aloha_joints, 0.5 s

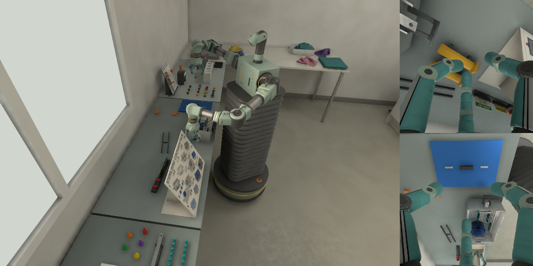R joints 105 81 -84 127 -123 131 61, 331 -394 315, 1 1 -100, -48 87 1, 77, tips 0 -47 146, 41 24 146, -40 23 147. L joints 75 27 -79 77 -139 110 130, 578 169 124, -1 0 -100, -45 89 0, 28, tips 0 39 146, 11 -7 146, -12 -7 146. Torso joints 443. Base. Camera 1007 1300 1143, -30 -72 -63, -93 38 2
[1.312, 0.479, -1.386, 1.343, -2.429, 1.924, 2.263, 0.20, 0.000, 0.039, 0.146, 0.011, -0.007, 0.146, -0.012, -0.007, 0.146, 1.838, 1.412, -1.473, 2.211, -2.153, 2.292, 1.063, 0.54, 0.000, -0.047, 0.146, 0.041, 0.024, 0.146, -0.040, 0.023, 0.147, 0.443, 0.000, 0.000, 0.000]

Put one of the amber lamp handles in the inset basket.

[1.258, 0.300, -1.313, 1.051, -2.514, 1.886, 2.599, 0.20, 0.000, 0.039, 0.146, 0.012, -0.007, 0.146, -0.012, -0.007, 0.146, 1.886, 1.469, -1.475, 2.173, -2.220, 2.403, 0.978, 0.55, 0.000, -0.047, 0.146, 0.041, 0.024, 0.146, -0.040, 0.024, 0.147, 0.443, 0.000, 0.000, 0.000]
